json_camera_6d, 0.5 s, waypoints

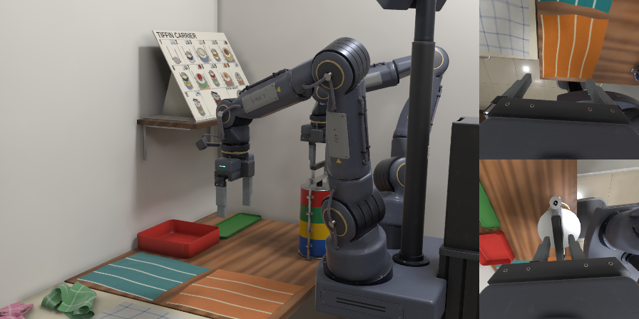R 238 19 1825, -1 98 19, 87 10 -48, 36. L -11 111 1463, 0 98 19, 49 -16 86, 110. Base. Camera 625, 1 -98 -18
{"right": {"position": [0.238, 0.019, 1.825], "rotation": [0.489, -0.158, 0.858, 0.872, 0.098, -0.479], "gripper": 0.036}, "left": {"position": [-0.011, 0.111, 1.463], "rotation": [-0.873, -0.095, 0.478, 0.488, -0.160, 0.858], "gripper": 0.110}, "base": [0.000, 0.000, 0.000]}

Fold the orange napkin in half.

{"right": {"position": [0.229, -0.020, 1.818], "rotation": [0.481, -0.159, 0.862, 0.877, 0.096, -0.472], "gripper": 0.040}, "left": {"position": [-0.011, 0.118, 1.479], "rotation": [-0.729, -0.128, 0.672, 0.684, -0.132, 0.717], "gripper": 0.094}, "base": [0.000, 0.000, 0.000]}
